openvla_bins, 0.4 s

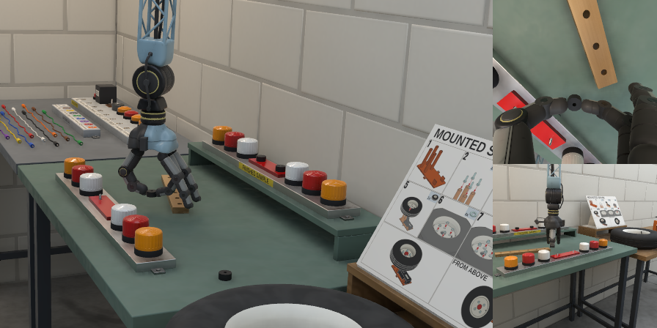R -228 73 1960, -4 97 24, 97 10 -23, 21, tips 0 -24 158, 30 102 173, 0 20 160, -30 102 173. Camera 1448, 5 -97 -24

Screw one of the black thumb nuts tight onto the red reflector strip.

117 107 122 130 70 114 10 128 128 128 128 125 130 128 127 128 128 125 129
